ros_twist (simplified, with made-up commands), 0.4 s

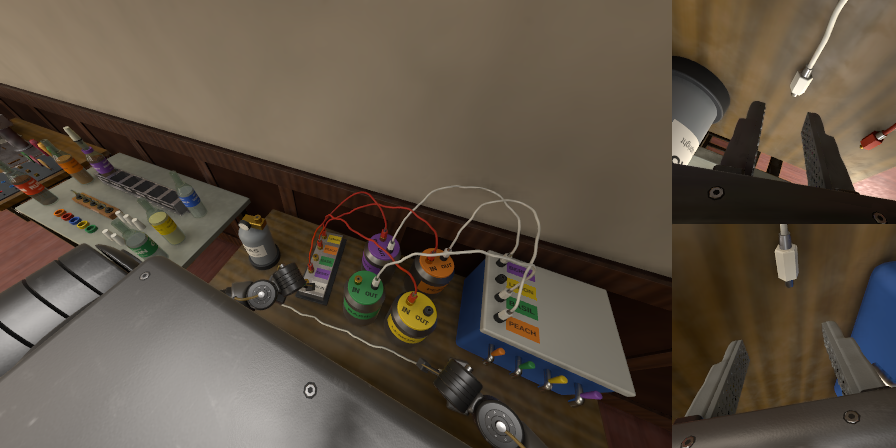R 329 -248 827, 25 -35 -90, 96 21 19, 60. L 311 375 849, 5 46 -89, -97 -20 -16, 31. Base. Camera 117 36 1610, 56 30 -77, 47 -88 0

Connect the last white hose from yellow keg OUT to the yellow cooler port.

right_twist: {linear: {x: 0.032, y: 0.035, z: -0.099}, angular: {x: -0.47, y: 0.24, z: -0.01}}
right_gripper: {position: 0.060}
left_twist: {linear: {x: -0.035, y: 0.101, z: -0.140}, angular: {x: 0.37, y: 0.32, z: -0.12}}
left_gripper: {position: 0.031}
cmd_vel: {linear: {x: 0.000, y: 0.000}, angular: {z: 0.000}}
